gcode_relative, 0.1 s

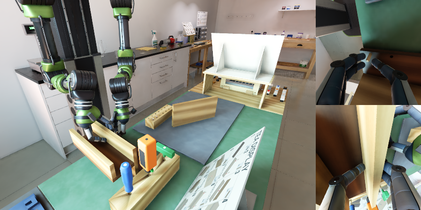R 434 -245 114, 28 34 -90, 0 93 36, 12, tips 0 -15 145, 12 14 147, -12 15 147. L 365 -147 44, -30 -17 -94, 94 -20 -27, 13, tips 0 16 146, 12 -15 147, -12 -14 147. Base. Camera 932 -538 534, -55 70 -46, 79 61 -1

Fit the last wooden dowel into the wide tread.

T1 G91 G1 X0.0 Y0.0 Z0.0 A0.0 B0.0 C0.0 S0.0
T1 M100 (middle) 0.0 -1.7 -0.6
T2 G91 G1 X-0.6 Y0.7 Z6.0 A0.1 B-0.6 C0.0 S13.6
